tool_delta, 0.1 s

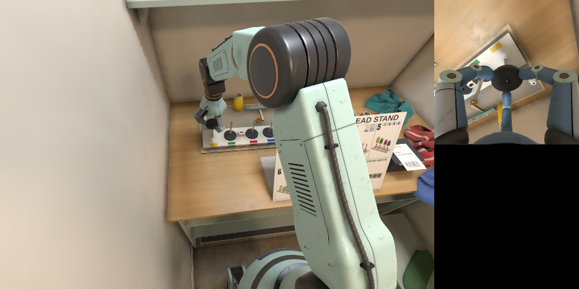R -18 588 527, -4 100 4, -51 -5 86, 47, tips 0 -32 134, 27 16 133, -27 16 133. Base. Camera 707, 0 81 58, 100 0 0

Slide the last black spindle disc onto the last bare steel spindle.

R500499514500500500485t500504499i494496497m505497498 B500500500
